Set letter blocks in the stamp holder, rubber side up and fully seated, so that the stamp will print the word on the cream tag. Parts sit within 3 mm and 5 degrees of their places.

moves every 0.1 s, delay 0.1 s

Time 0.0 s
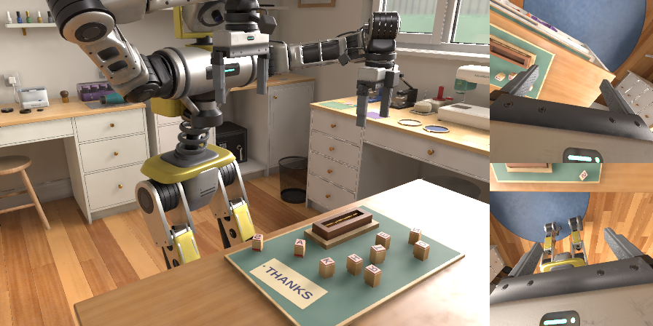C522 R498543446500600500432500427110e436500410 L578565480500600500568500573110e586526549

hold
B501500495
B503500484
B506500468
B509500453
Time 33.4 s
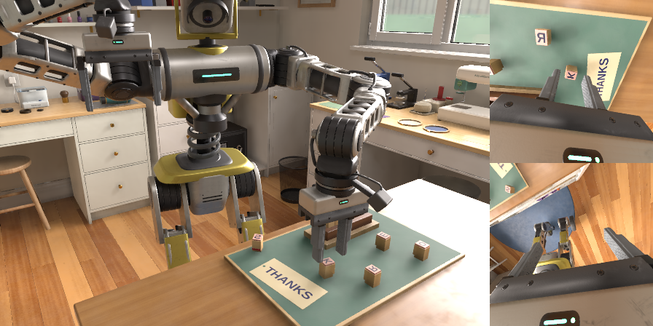C522 R444543426500600500407500463110e376512432 L537603393500600500409500458040e566545459

hold
L500506500
L500512500
L500514501
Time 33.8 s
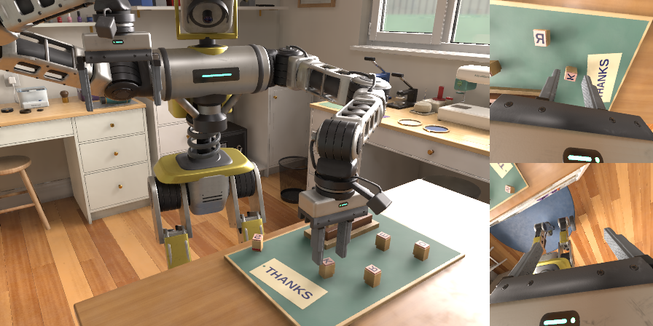C522 R444543426500600500407500463110e376512432 L537606393500600500409500458040e566547459

L500512500499501500489
L500507500
L500502500500500500471
L500500500
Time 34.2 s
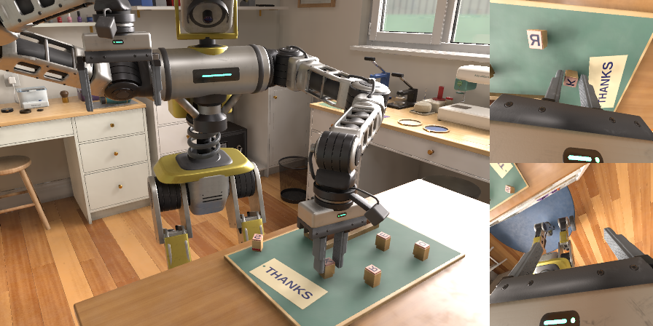C522 R444543426500600500407500463110e376512432 L537609394500600500409500458021e566548459

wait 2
L500499500
L500491500
L501481501500499500500
L502471503500496500500
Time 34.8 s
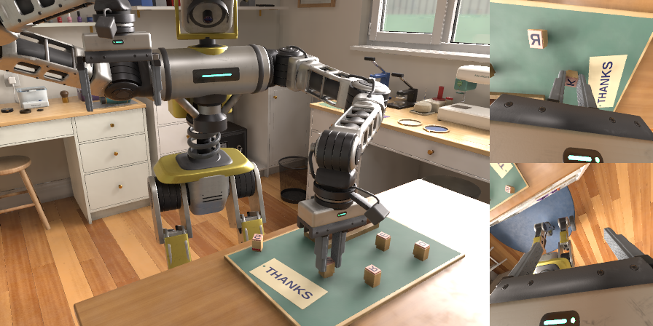C522 R444543426500600500407500463110e376512432 L537606394500600500409500458021e567546459

L504467507500491500500
L510474517500481500500
L515484526501470500500
L520492533501461501500
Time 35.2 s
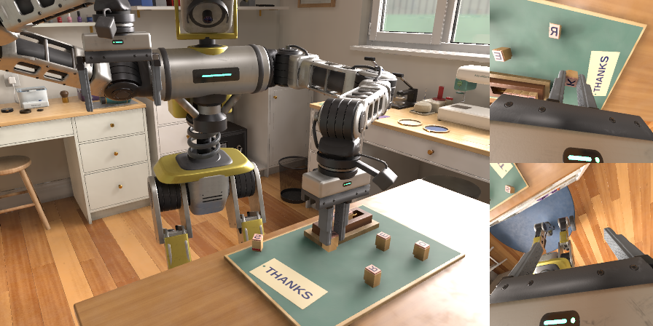C522 R444543426500600500407500463110e376512432 L539595399500600499420500440021e575542464

L522498538500455501500
L523501540500453500500
L522501539501453500500
L522501539501453501500
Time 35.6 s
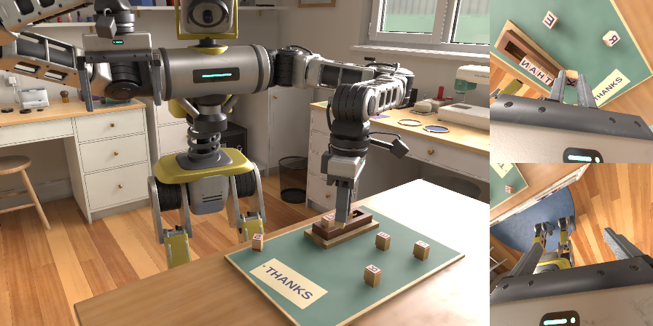C522 R444543426500600500407500463110e376512432 L548593416500600499474499403021e588543479

L522501539501454501500
L521502535501458500500
L518505530501464500500e515498528
L512508520501475500500
